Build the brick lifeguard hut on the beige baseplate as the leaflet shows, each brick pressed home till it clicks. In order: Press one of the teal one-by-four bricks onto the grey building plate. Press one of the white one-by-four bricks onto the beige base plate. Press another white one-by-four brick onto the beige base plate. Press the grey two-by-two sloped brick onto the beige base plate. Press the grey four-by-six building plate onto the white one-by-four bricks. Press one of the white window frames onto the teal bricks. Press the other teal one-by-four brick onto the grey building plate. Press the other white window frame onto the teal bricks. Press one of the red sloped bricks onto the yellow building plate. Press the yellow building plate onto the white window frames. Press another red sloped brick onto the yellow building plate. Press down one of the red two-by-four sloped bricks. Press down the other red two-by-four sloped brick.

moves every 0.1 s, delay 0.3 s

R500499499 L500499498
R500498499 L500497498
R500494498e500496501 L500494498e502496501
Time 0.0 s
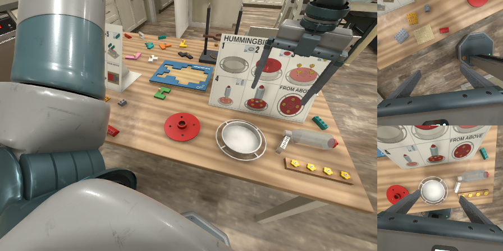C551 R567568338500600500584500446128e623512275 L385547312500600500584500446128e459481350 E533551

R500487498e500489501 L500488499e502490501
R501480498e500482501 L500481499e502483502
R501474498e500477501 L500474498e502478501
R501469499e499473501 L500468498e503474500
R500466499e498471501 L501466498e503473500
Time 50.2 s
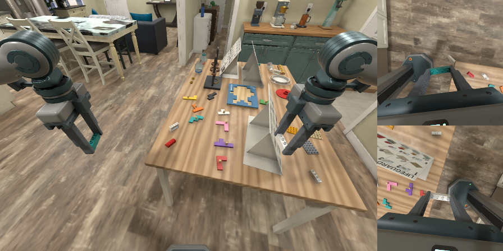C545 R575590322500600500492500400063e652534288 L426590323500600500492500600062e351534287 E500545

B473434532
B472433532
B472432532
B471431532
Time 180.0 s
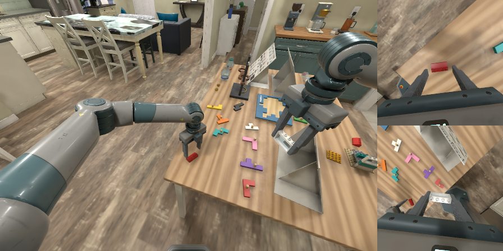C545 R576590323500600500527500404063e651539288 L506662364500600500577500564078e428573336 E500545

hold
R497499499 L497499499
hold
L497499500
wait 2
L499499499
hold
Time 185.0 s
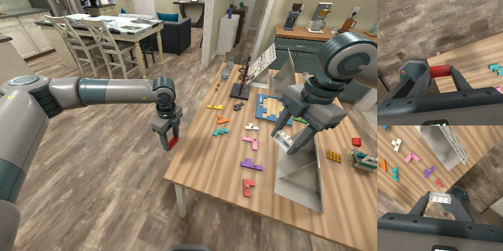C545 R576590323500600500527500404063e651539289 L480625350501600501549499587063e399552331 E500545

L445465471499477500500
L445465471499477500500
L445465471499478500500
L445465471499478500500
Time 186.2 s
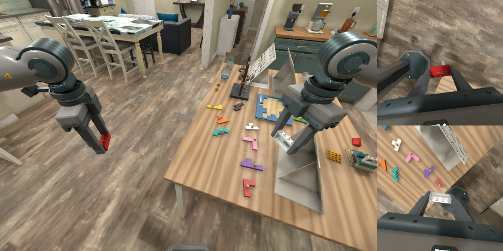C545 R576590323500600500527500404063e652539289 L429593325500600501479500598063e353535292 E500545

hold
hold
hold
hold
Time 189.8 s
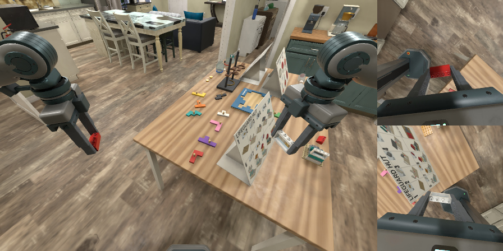C545 R576590323500600500527500404063e652539289 L426590323500600500473500596063e350535286 E500545

B463434522
B463434522
B463434522
B463435521
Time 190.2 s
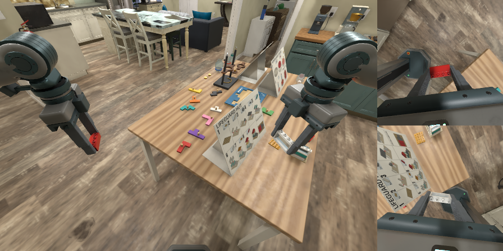C545 R576590323500600500527500404063e652539289 L426590323500600500473500596063e350535286 E500545

B464435521
B464436521
B464437521
B465438521
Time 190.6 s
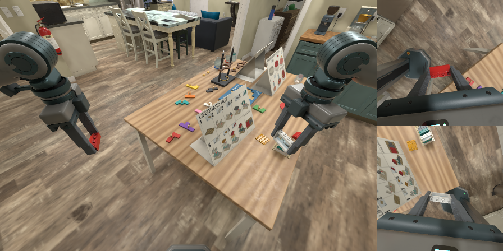C545 R576590323500600500527500404063e655539288 L426590323500600500473500596063e352535283 E500545

B466440521
B467441520
B468443519
B469444518
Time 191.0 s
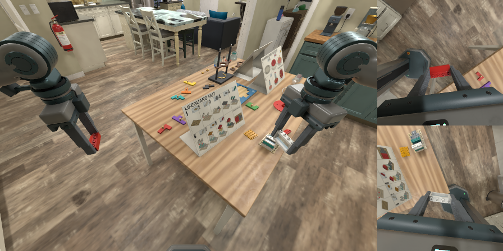C545 R576590323500600500527500404063e654539289 L425590323500600500473500596063e352535283 E500545

B470447517
B471449517
B472451516
B474454516
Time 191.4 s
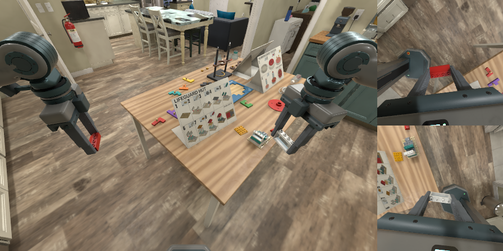C545 R576590323500600500527500404063e652539289 L425590323500600500473500596063e349535286 E500545

B475457515
B477460513
B478463512
R499499499 B480466512
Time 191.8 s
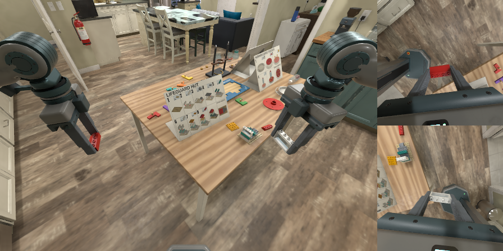C544 R576590323500600500527500404063e651539290 L425590323500600500473500596063e349535286 E500545

B482469511
B484472509
B486475508
B488479507
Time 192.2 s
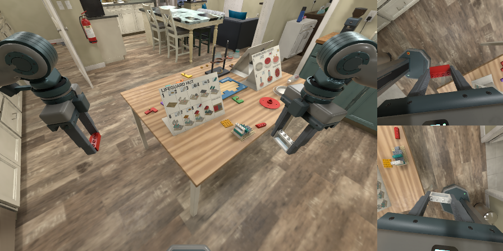C545 R576590323500600500527500404063e651539289 L425590323500600500473500596063e349535286 E500545

B490483506
B492486505
B494489503
B496493502
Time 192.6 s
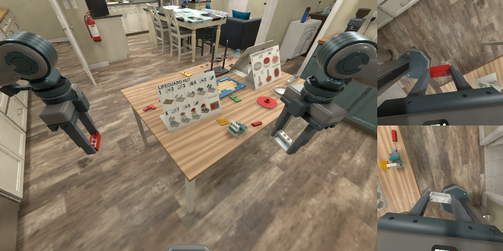C545 R576590323500600500527500404063e651539290 L425590323500600500473500596063e349535286 E500545

hold
B501497501
B504492502
B508485505
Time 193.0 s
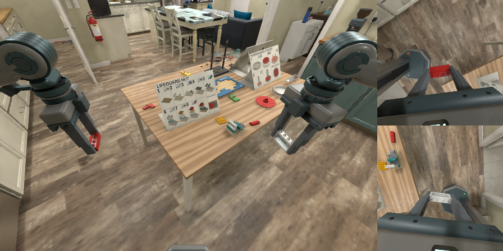C545 R576590323500600500527500404063e651539290 L425590323500600500473500596063e349535286 E500545

B511478507
B514471509
B517465511
B520460513
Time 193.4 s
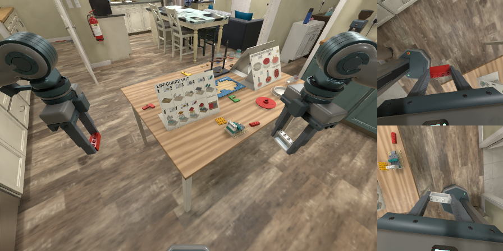C544 R576590323501600500527500404063e654539291 L426590323501600500473500596063e352535287 E500545

B523455514
B525450516
B527446517
B529443518
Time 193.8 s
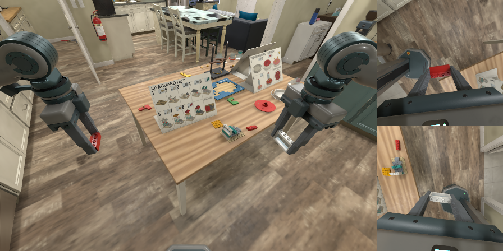C544 R576590323500600500527500404063e654539291 L426590323500600500473500596063e352535287 E500545

B531440519
B532438520
B532437520
B532436520
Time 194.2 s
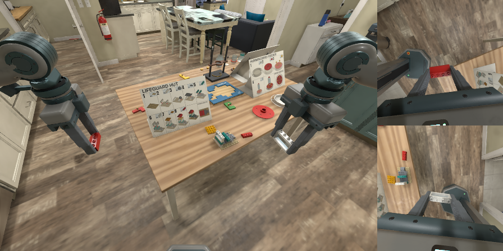C545 R576590323500600500527500404063e655539292 L426590323500600500473500596063e353535287 E500545

B532436520
B532438520
B531440519
B529442518
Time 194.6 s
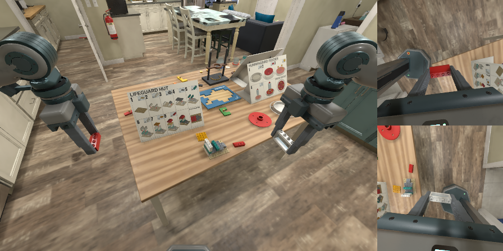C545 R576590323500600500527500404063e655539292 L426590323500600500473500596063e352535287 E500545

B528445517
B526449516
B523454515
L498500499500500500500 B520459513
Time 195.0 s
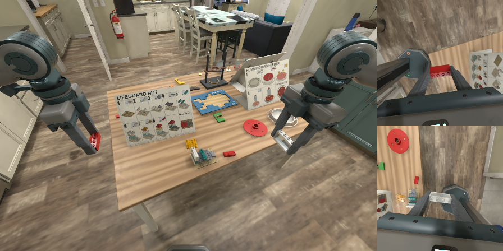C545 R576590323500600500527500404063e651539289 L425590322500600500473500596063e349535286 E500545

B518464511
B515470509
B512477508
B508484506
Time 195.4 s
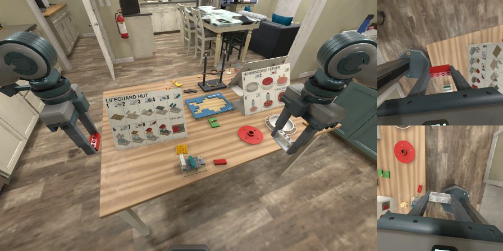C545 R575590323500600500527500404063e651539289 L425590322500600500473500596063e349535286 E500545

B505490503
hold
hold
hold
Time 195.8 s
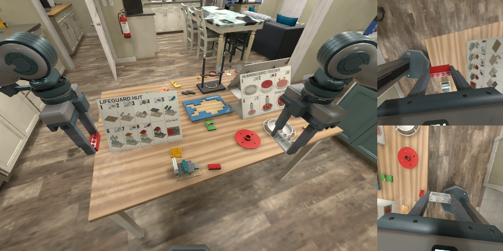C545 R575590323500600500527500404063e651539289 L425590322500600500473500596063e348535285 E500545

L500499499
hold
hold
hold
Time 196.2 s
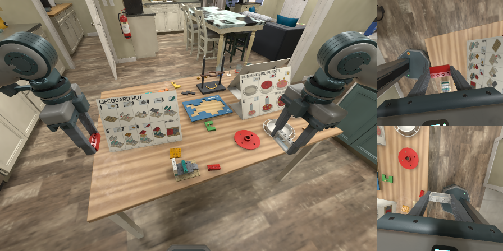C545 R576590323500600500527500404063e652539289 L425590322500600500473500596063e350535286 E500545

hold
R490504501
R480510504
R466518508
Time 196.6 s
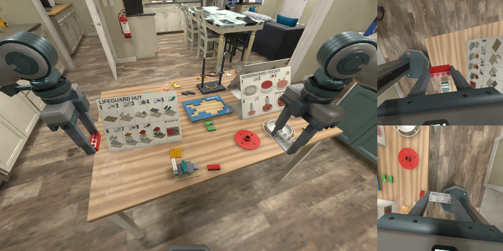C545 R576590323500600500527500404063e652539289 L426590323500600500473500596063e350535286 E500545

R455524511
R447529513
R442531514e456511550
R440532514
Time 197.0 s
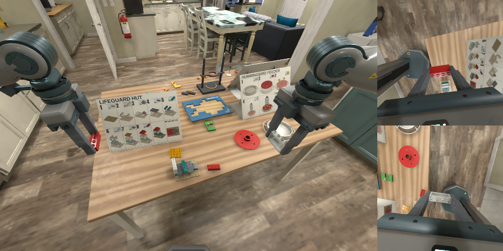C545 R571593325500600500527500404063e648540295 L426590323500600500473500596063e349535286 E500545

R440532514
R441532514
R441532514
R441532514
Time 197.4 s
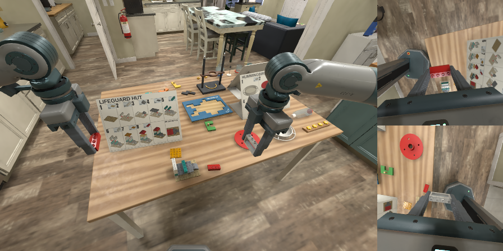C545 R555602328501600499527499404063e635543310 L426590322500600500473500596063e350535286 E500545

R441532514
R441533514e443519529
R441532514
R441532515
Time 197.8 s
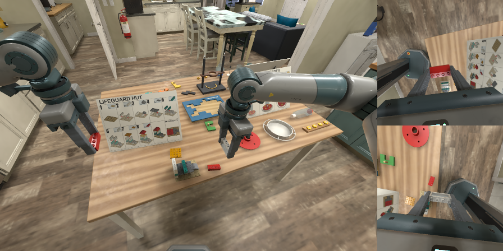C545 R534613334501600499527499404063e617549324 L426590322500600500473500596063e350535286 E500545

R442532514
R447535513
R454539511
R468542508
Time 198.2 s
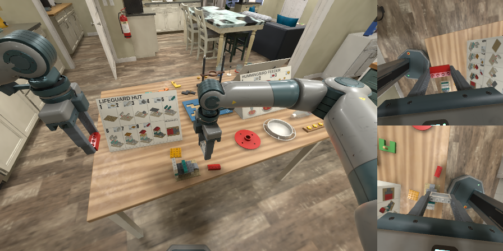C545 R515624339501600499527499404063e599555333 L426589322500600500473500596063e350534286 E500545

R482544505
R493540502
R498533500
R500521499
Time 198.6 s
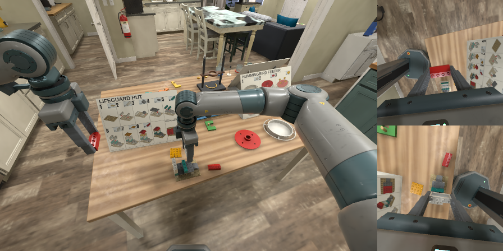C545 R500634342501600499527499404063e583563336 L426589322500600500473500596063e350534286 E500545

hold
R501503499
hold
hold
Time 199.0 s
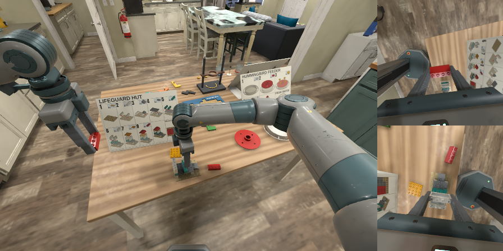C545 R497648343500600500527500404063e580570336 L426589322500600500473500596063e350534286 E500545

hold
hold
hold
R503499499500501500500
hold
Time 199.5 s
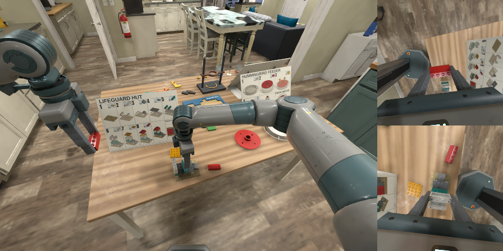C545 R497649343500600500527500404063e581571336 L426589322500600500473500596063e350534286 E500545

hold
hold
hold
hold
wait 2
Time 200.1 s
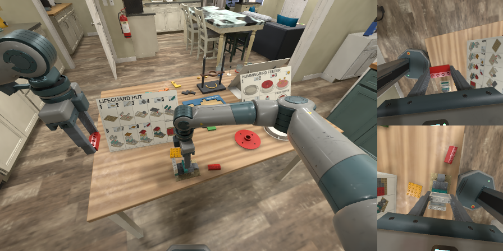C545 R497649343500600500526500403063e581571336 L426589322500600500473500596063e350534286 E500545

R500504500
R499510500
R498516500
R498518500
R499518500
R499515499
R500509500
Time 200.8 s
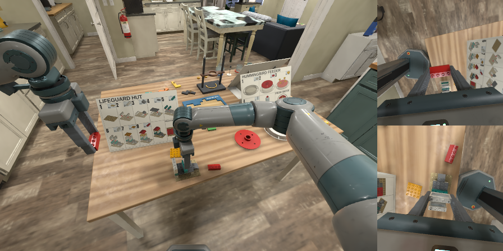C545 R497651344500600500526500404063e580572335 L426589322500600500473500596063e350534286 E500545

hold
hold
hold
hold
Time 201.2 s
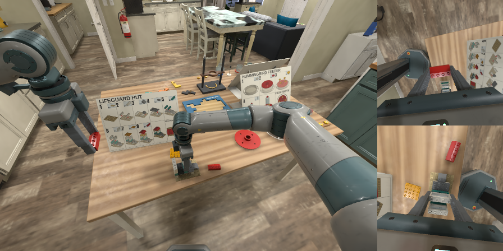C545 R496657344500600500526500404063e579576335 L426589322500600500473500596063e350534286 E500545

R501499499500499500500
hold
hold
hold
hold
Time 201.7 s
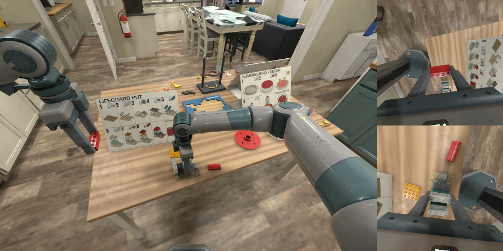C545 R496657344500600500526500404063e580576335 L426589322500600500473500596063e350534286 E500545

R500500498
hold
hold
R501499499
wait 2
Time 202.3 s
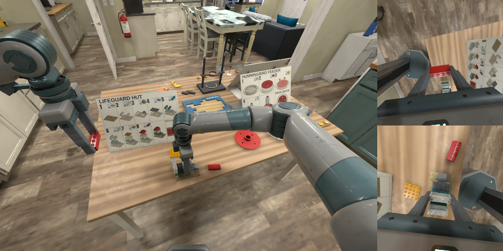C545 R496657344500600500527500404063e579576335 L426589322500600500473500596063e350534286 E500545

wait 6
R501500499
R501501499500501500500
R501502499
R501503499
R501504499
R501506499
R501508499
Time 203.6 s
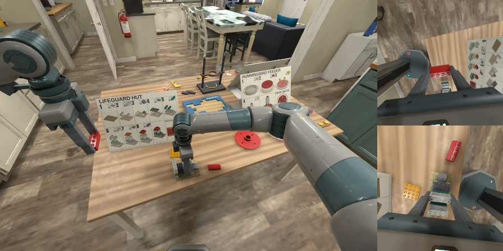C545 R496658344500600500526500404063e579576335 L426589322500600500473500596063e350534286 E500545

R501509499
hold
hold
R501504499
